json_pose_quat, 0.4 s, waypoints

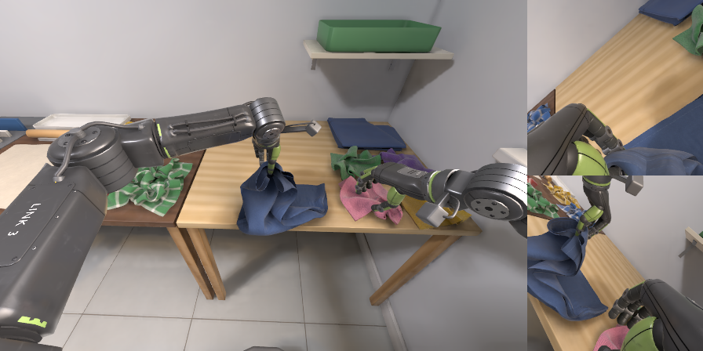R 446 -241 936, 24 13 -96, 83 48 27, 35, tips 15 22 124, 21 72 125, 4 72 125, -13 73 122, -27 74 109. L 577 -4 918, -6 1 -100, -100 1 6, 2, tips 14 -30 123, 21 -47 124, 7 -48 126, -12 -47 122, -28 -89 109. Base. Head 2 42. Camera 106 1 1310, 74 3 -67, 4 -100 0
{"right": {"position": [0.446, -0.241, 0.936], "rotation": [0.073, 0.496, 0.857, 0.116], "gripper": 0.035, "thumb": [0.015, 0.022, 0.124], "index": [0.021, 0.072, 0.125], "middle": [0.004, 0.072, 0.125], "ring": [-0.013, 0.073, 0.122], "little": [-0.027, 0.074, 0.109]}, "left": {"position": [0.577, -0.004, 0.918], "rotation": [0.020, 0.704, -0.710, -0.024], "gripper": 0.002, "thumb": [0.014, -0.030, 0.123], "index": [0.021, -0.047, 0.124], "middle": [0.007, -0.048, 0.126], "ring": [-0.012, -0.047, 0.122], "little": [-0.028, -0.089, 0.109]}, "base": [0.000, 0.000, 0.000], "head": [0.036, 0.734]}

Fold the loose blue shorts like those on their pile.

{"right": {"ring": [-0.012, 0.072, 0.121]}, "left": {"position": [0.597, -0.006, 0.892], "rotation": [0.050, 0.702, -0.708, -0.054], "gripper": 0.000, "thumb": [0.018, -0.056, 0.114], "index": [0.019, -0.031, 0.116], "middle": [0.005, -0.038, 0.120], "little": [-0.027, -0.089, 0.110]}, "head": [0.036, 0.732]}
